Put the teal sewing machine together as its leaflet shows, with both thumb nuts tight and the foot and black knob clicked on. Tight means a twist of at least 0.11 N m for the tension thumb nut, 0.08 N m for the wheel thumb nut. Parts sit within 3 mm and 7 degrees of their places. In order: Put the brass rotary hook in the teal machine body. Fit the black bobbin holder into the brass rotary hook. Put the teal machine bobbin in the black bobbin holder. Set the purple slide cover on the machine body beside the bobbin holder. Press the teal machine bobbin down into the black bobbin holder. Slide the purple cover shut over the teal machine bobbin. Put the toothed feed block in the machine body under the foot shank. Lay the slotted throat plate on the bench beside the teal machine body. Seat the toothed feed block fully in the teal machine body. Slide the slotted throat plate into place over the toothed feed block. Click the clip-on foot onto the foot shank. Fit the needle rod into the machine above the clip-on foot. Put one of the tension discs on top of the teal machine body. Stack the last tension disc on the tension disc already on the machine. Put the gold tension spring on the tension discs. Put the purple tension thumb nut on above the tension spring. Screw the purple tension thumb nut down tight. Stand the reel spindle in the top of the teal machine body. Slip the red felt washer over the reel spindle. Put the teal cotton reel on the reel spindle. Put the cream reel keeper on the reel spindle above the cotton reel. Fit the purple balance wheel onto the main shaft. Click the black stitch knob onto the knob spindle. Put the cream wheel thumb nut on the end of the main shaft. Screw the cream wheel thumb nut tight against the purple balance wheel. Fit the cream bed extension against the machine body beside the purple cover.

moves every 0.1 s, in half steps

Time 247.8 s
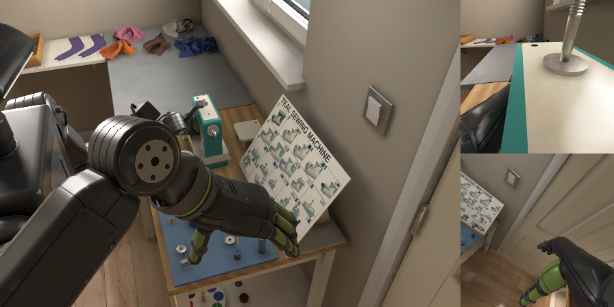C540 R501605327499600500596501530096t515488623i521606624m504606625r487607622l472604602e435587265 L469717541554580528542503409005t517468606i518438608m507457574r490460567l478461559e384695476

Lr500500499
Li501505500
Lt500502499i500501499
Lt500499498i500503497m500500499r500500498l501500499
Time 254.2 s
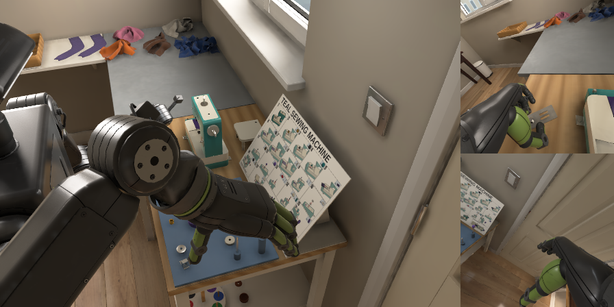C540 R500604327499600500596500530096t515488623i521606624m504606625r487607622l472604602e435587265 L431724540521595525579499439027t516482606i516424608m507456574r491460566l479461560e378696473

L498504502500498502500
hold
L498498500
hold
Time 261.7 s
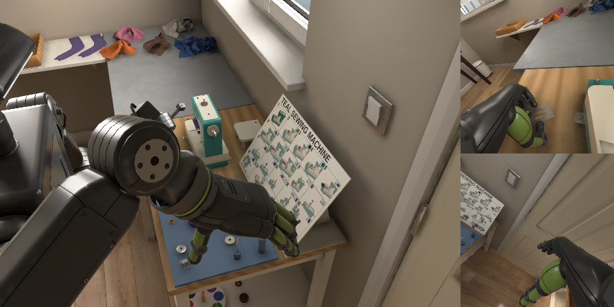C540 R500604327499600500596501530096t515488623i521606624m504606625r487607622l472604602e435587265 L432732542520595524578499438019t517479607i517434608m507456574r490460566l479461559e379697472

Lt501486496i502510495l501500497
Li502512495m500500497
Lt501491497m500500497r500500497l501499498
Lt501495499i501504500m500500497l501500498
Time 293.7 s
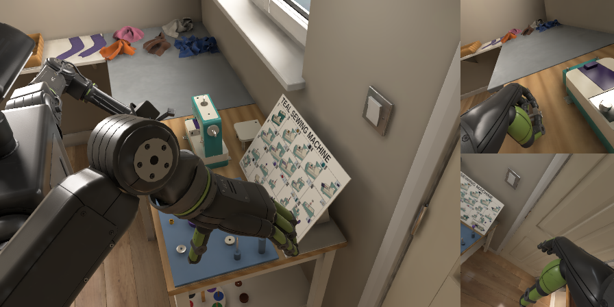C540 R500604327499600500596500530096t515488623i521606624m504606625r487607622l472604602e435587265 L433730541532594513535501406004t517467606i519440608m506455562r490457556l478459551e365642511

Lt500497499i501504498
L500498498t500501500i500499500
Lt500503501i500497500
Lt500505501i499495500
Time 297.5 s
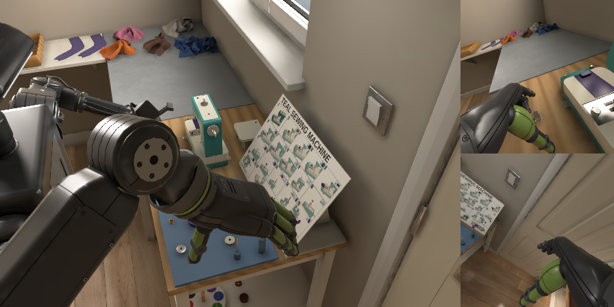C540 R500604327499600500596501530096t515488623i521606624m504606625r487607622l472604602e435587265 L435724541535593514534501406072t515512623i515395624m506457574r490460566l478461560e355654505

Le482566461
L500500500e486568458
Le493568456
Le498568453
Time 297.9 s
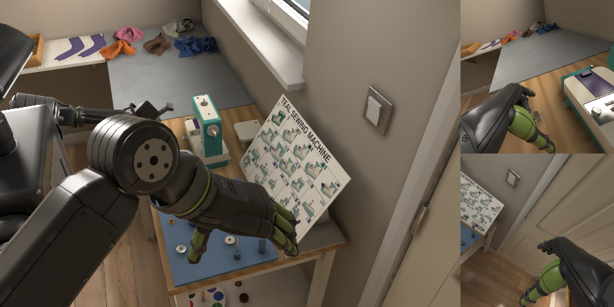C540 R500604327499600500596500530096t515488623i521606624m504606625r487607622l472604602e435587265 L435724541535593514534501406072t515512623i515395624m506457574r490460566l478461560e352668496

L507494497501500496500t500488502i500511502e503552460
L519484496504500491500
L535472499506502483500t500488501i500513501
L549468502507504475500t500490500i500511500
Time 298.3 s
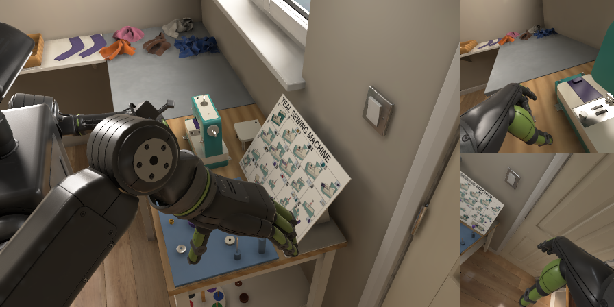C540 R500604327499600500596500530096t515488623i521606624m504606625r487607622l472604602e435587265 L439721541541590515534500406054t515501625i515406626m506457574r490460566l478461560e353675491

L550468505509504469500t500491499i500510499
L537474508509504467500t500490500i500510500
L505486505509504467500t500489500i500511500
L463498500511504470500t500489500i500512500e438504456
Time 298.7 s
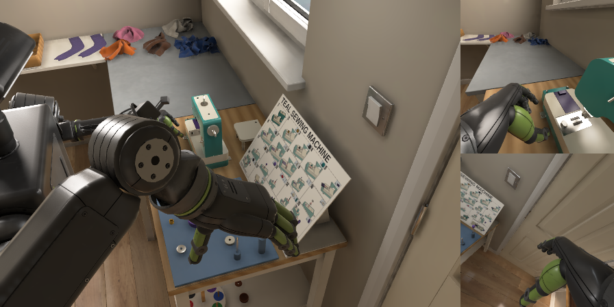C540 R501605327499600500596501530096t515488623i521606624m504606625r487607622l472604602e435587265 L446715542564575520531499405033t515487625i515422626m506457574r490460566l478461560e352679486

L430504493510502473500t500490500i500510500e418496443
L415508486506502481500t500491500
L422510483503502486500t500500499i500504500
L444512486502502492500t501494499i501509498m500500498r500500498l500500498
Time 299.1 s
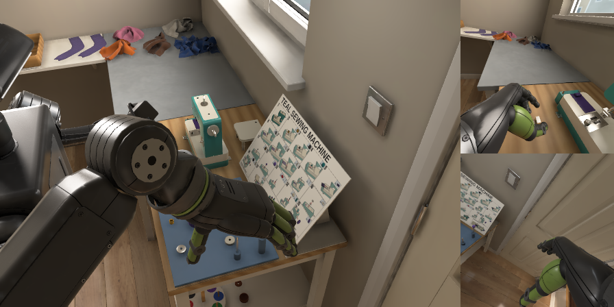C540 R500604327500600500596500530096t515488623i521606624m504606625r487607622l472604602e435587265 L431717540573565521529499404021t515479625i515429626m506457574r490460566l478461560e335678473

L467510491501500496500t500499500i500503500m499500500r500501500l501500500
Lt500493499i500505499m500500499r500500499l500500499
Lt499500500i499497500m500500501r500500501l500500501
Li500496500
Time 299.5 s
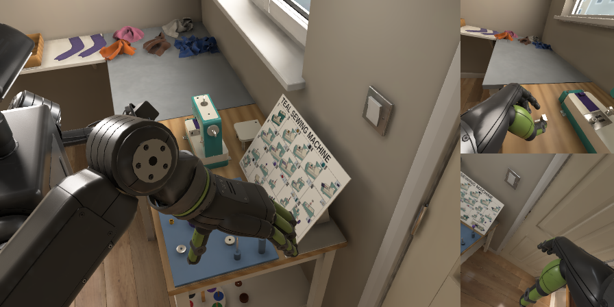C540 R500604327499600500596500530096t515488623i521606624m504606625r487607622l472604602e435587265 L427718539574564522529499404015t515475624i515433625m506457573r490460565l478461559e332678469

Lt500502501
hold
hold
Li499500500
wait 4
L502500502
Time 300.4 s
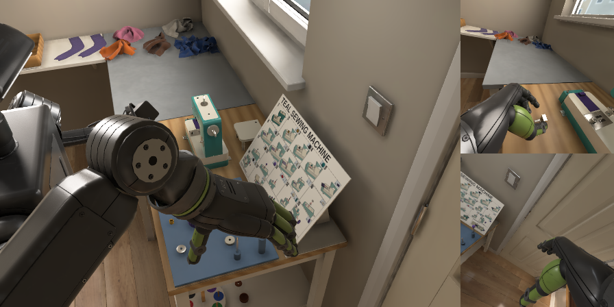C540 R500604327500600500596500530096t515488623i521606624m504606625r487607622l472604602e435587265 L427718539574564522529499404019t515477625i515430625m506457574r490460566l478461560e332678469

hold
hold
hold
L512508503
L523518507502502498500
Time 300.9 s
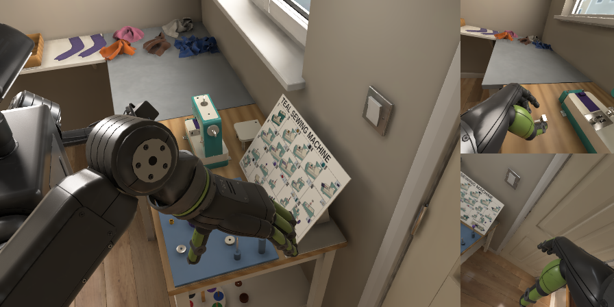C540 R500604327500600500596500530096t515488623i521606624m504606625r487607622l472604602e435587265 L427719539574564522529499404019t515477625i515430625m506457574r490460566l478461560e333679469

L525526507e526520504
L519532506e522518501
L512528503e517516498
L504520501
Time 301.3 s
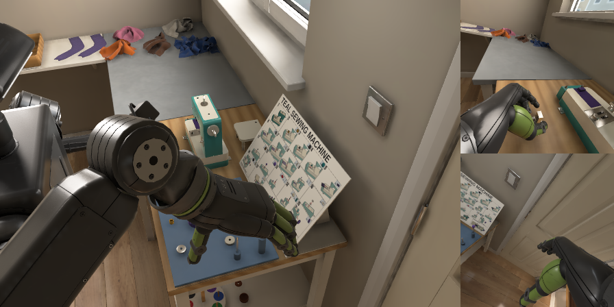C540 R500604327499600500596500530096t515488623i521606624m504606625r487607622l472604602e435587265 L432725541575563522528500404019t515477625i515430625m506457574r490460566l478461560e338683469

L500510500
hold
hold
Lt500494500i500504501
hold
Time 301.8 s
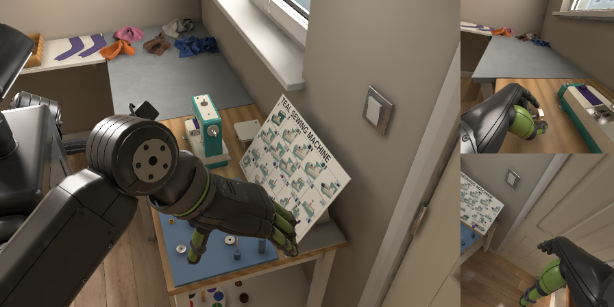C540 R500604327500600500596500530096t515488623i521606624m504606625r487607622l472604602e435587265 L432726541574563522528500404019t515477625i515430625m506457574r490460566l478461560e338683469

Lt500494500i500505500
Lt500495500i501508500
Lt500495500
Lt500495500i501506500
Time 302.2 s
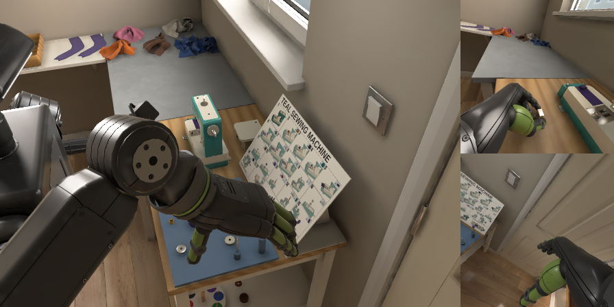C540 R500604327499600500596500530096t515488623i521606624m504606625r487607622l472604602e435587265 L432726541574563522528500404008t515470625i515436626m506457574r490460566l478461560e338683469

Lt500495500i501507500
Lt500496498i500506498
Lt501489496i502514495m500500498r500500498l501500498
Lt502480492i503520491m500500497r500500497
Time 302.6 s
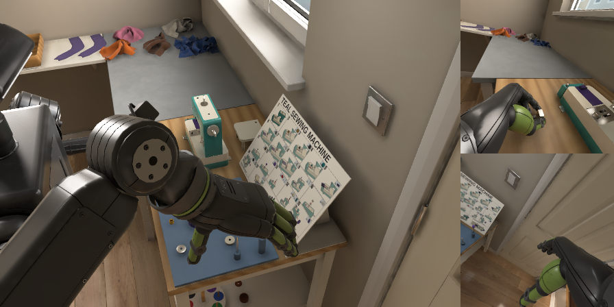C540 R500604327499600500596500530096t515488623i521606624m504606625r487607622l472604602e435587265 L432726541574563522528500404004t515468624i516441626m506457574r490460566l479461559e338683469

Lt502477491i504520491l501499497
Lm500500497r500500497l501500497
Lt502478492i503520492m500500497r500500497
Lt503480493i501521491m500500497l500500498
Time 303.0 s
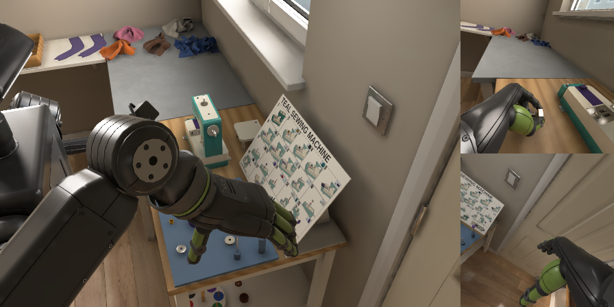C540 R500604327499600500596500530096t515488623i521606624m504606625r487607622l472604602e435587265 L432726541574563522528500404002t513466624i518441625m506457570r490460562l479461556e338683469

Lt505480493m500500497r500500497l500500498
L502498500
L502484500m500500497r500499497l500499498
L506466499
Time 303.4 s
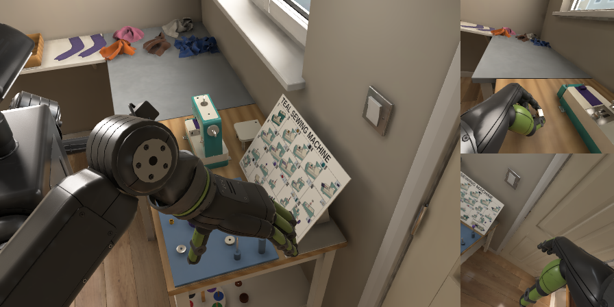C540 R500604327499600500596500530096t515488623i521606624m504606625r487607622l472604602e435587265 L432725541575563522528499404002t515466624i516441625m506456567r491460559l479460554e338683469

L522450503m500500497l500499498
L540436505m500499498r499499498e516484540
L559432502e531488548
L568438498e543498546
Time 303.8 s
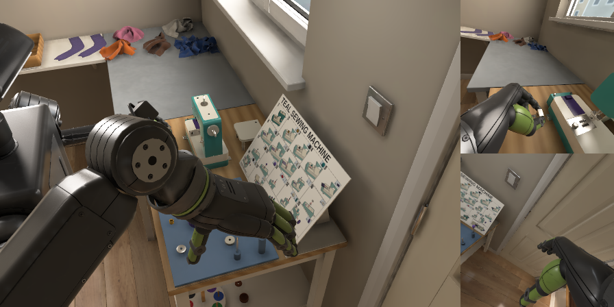C540 R500604327500600500596500530096t515488623i521606624m504606625r487607622l472604602e435587265 L440712541575563522528500404003t515466624i516441625m507456564r490459557l479459552e341680477

L573448485m500499499r500498499l500499499e553508538
L575460475500498500500e559516529
L575490483e568522519
L572516499e569526511
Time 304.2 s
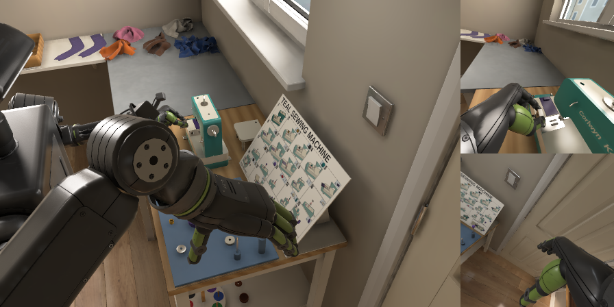C540 R500604327499600500596500530096t515488623i521606624m504606625r487607622l472604602e435587265 L454705538574563522529500404003t515466624i516441625m507455563r490457556l478458551e354683483

L558520508e558520506
L543514509e542512505
L522504505
hold
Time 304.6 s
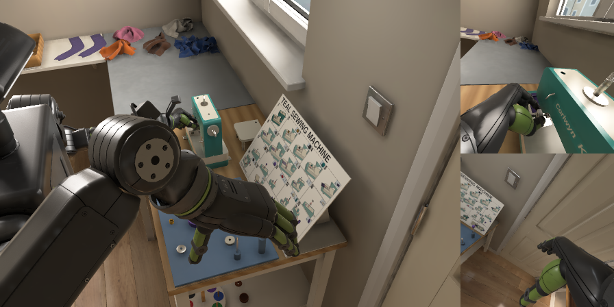C540 R501604327499600500596501530096t515488623i521606624m504606625r487607622l472604602e435587265 L465708539574563522529500404003t515466624i516441625m507455563r490457556l478458551e364686484

L498498500
hold
hold
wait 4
L498498500
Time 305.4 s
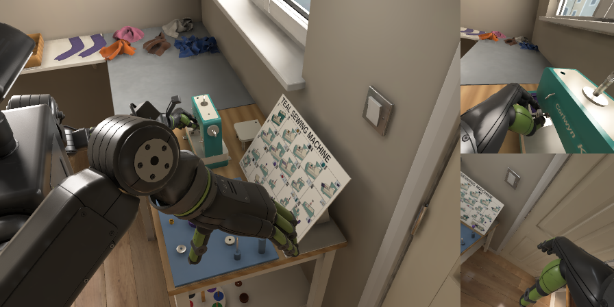C540 R500604327499600500596501530096t515488623i521606624m504606625r487607622l472604602e435587265 L465708539574563522529500404003t515466624i516441625m507455563r490457556l478458551e364686484

L496498499
hold
hold
L500500500
hold
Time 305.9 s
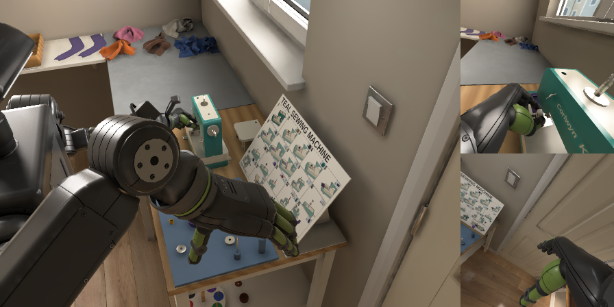C540 R500604327499600500596501530096t515488623i521606624m504606625r487607622l472604602e435587265 L465708539574563522529500404003t515466624i516441625m507455563r490457556l478458551e363686484

L502502500498498498500
L502504500497496495500
L502506500497496495500
L504506501497496495500
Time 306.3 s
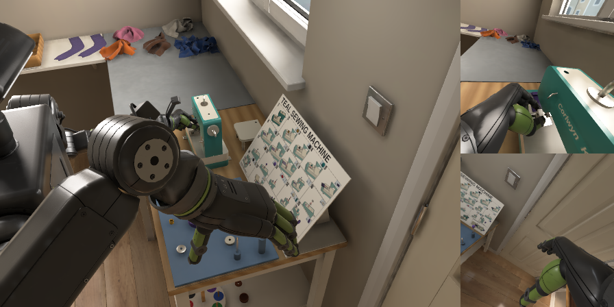C540 R500604327499600500596501530096t515488623i521606624m504606625r487607622l472604602e435587265 L465709539575562523531497405003t515466624i516441625m507455563r490457556l478458551e364688483

L504506501497496495500
L504506501497496497500
L504506501
L504506501
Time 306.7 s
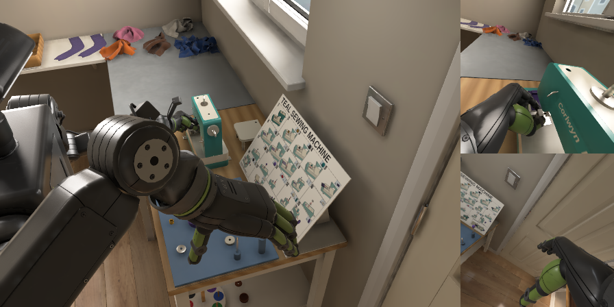C540 R500604327499600500596500530096t515488623i521606624m504606625r487607622l472604602e435587265 L466711540576561523533494406003t515466624i516441625m507455563r490457556l478458551e366689482

L504502501
L506498501
L507498504
L509498504
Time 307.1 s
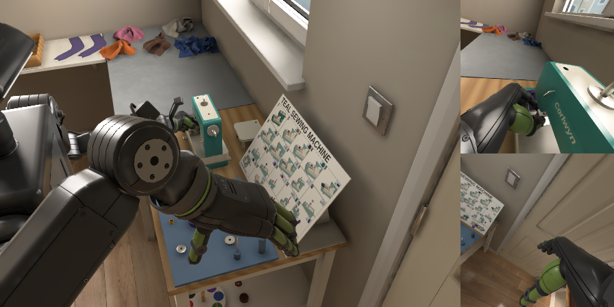C540 R500604327499600500596500530096t515488623i521606624m504606625r487607622l472604602e435587265 L468711540576560523533494406003t515466624i516441625m507455563r490457556l478458551e367689482

L508498502
L508498502
L508498502
L510498502
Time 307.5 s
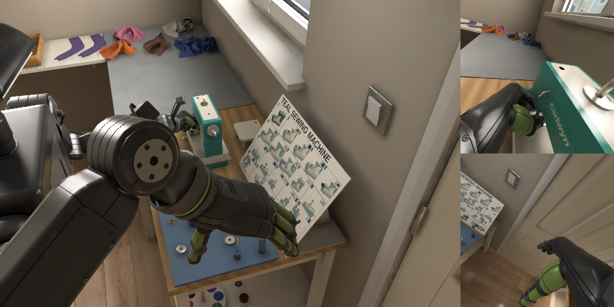C540 R500604327499600500596500530096t515488623i521606624m504606625r487607622l472604602e435587265 L469711541576561524534495406003t515466624i516441625m507455563r490457556l478458551e369690482

hold
L506500501500500498500
hold
hold
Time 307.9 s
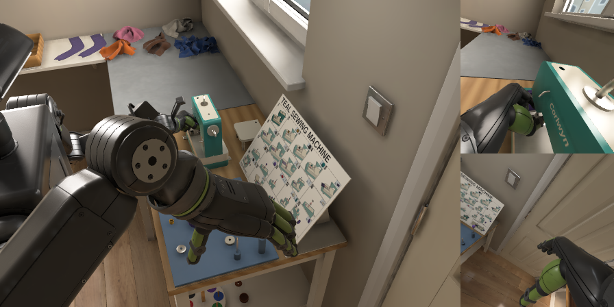C540 R500604327500600500595500530096t515488623i521606624m504606625r487607622l472604602e435587265 L469711541576560524534494406003t515466624i516441625m507455563r490457556l478458551e370690482

L498500500
L490498498
L492498498
hold
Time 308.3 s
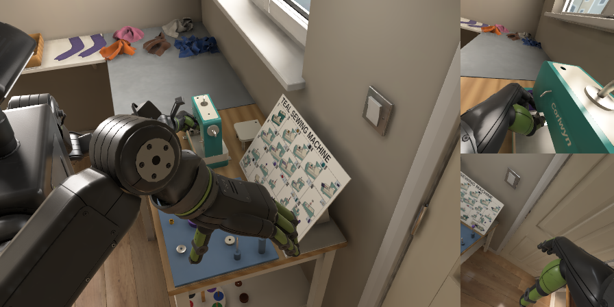C540 R501605327499600500596501530096t515488623i521606624m504606625r487607622l472604602e435587265 L469711541576560524533494406003t516466624i516441625m507455563r490457556l478458551e368690481

L495498497
hold
hold
L498498500
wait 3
Lt502487496i502513496
L494498499t500498499i500502499
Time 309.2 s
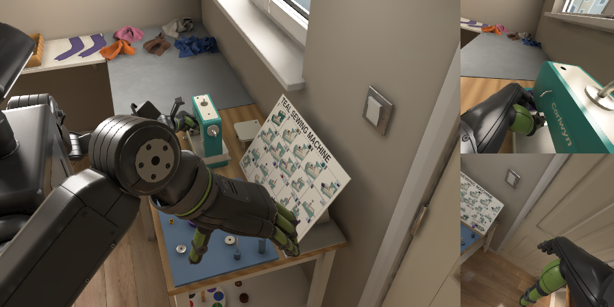C540 R501605327499600500596501530096t515488623i521606624m504606625r487607622l472604602e435587265 L469711541576560524533494406003t516466624i516441625m507455563r490457556l478458551e369690481

L492498498t500502500i500498500
Lt500504500i500496500
Lt500506500i500494500m500500502r500501501l500501501
Lt499506500i499494500m500499504r500501502
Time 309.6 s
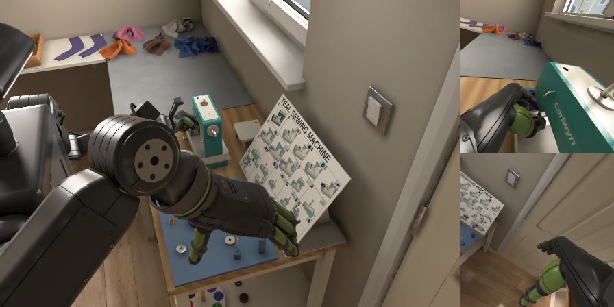C540 R500604327499600500596500530096t515488623i521606624m504606625r487607622l472604602e435587265 L468711540576560524534494406011t516471624i516436626m507455564r490457556l478459551e368690481

Lt499503500i499496500m500501505r500502506l501502505
Lm500502507r500501504l501501504
L495498497m500502506r500503504
L477494491m500499503r500501505l500499503
